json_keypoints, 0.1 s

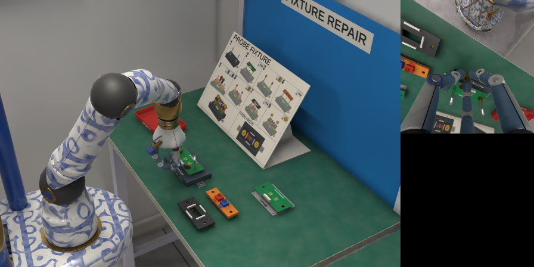R 377 101 88, 0 0 -100, -14 99 0, 10, tips 0 -13 146, 10 6 147, -13 7 146. Base. Camera -8 -1093 1131, 30 75 -60, 93 -37 0
{"arm": {"points": [377.5, 101.3, 207.8, 379.5, 86.3, 87.8, 375.3, 116.6, 87.8], "thumb": [0.0, -13.3, 146.3], "index": [10.4, 5.7, 146.8], "middle": [-12.7, 7.1, 146.3]}, "base": [0.0, 0.0, 0.000]}

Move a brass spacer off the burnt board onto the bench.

{"arm": {"points": [366.7, 99.4, 177.6, 367.2, 89.8, 57.5, 364.4, 109.6, 57.6], "thumb": [0.0, -5.5, 142.4], "index": [-1.6, 0.7, 140.8], "middle": [-1.7, 0.1, 140.3]}, "base": [0.1, 0.1, 0.000]}
